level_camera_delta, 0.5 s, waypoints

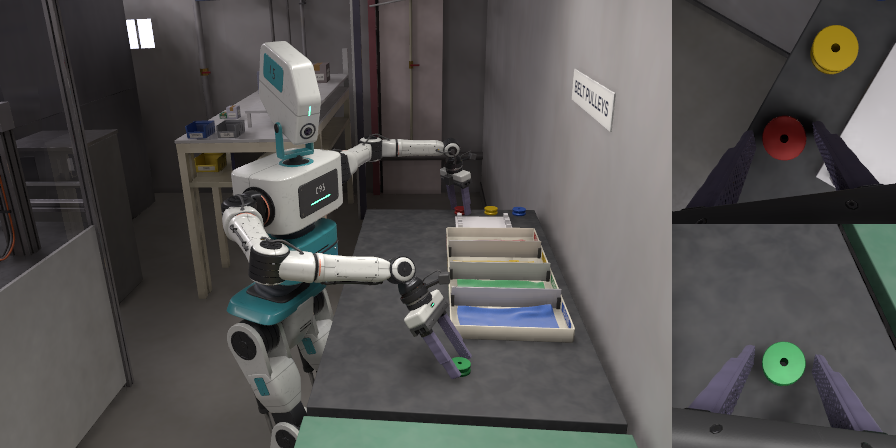R 245 823 1213, 50 82 -28, -48 0 -88, 70. L 446 825 2261, 18 98 10, 49 0 -87, 70. Base. Camera 844, -2 36 93, 100 5 0

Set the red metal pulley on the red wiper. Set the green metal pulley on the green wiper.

R500503500500500500470 L500503500500500500470 B500500500
